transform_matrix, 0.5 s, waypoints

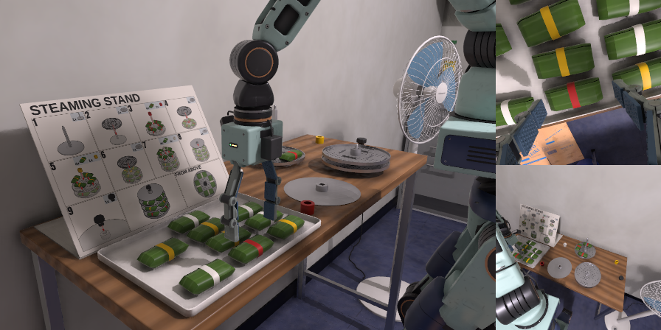R 353 390 67, 0 -1 -100, -12 -99 1, 96. Base. Camera 11 917 379, 53 -79 -31, -83 -56 1
matrix: 0.993 -0.118 0.000 0.353 -0.118 -0.993 -0.007 0.390 0.001 0.007 -1.000 0.067; gripper: 0.096
base: 0.000 0.000 0.000

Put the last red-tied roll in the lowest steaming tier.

matrix: 0.995 -0.100 0.000 0.349 -0.100 -0.995 -0.004 0.399 0.000 0.004 -1.000 0.059
base: 0.000 0.001 0.000
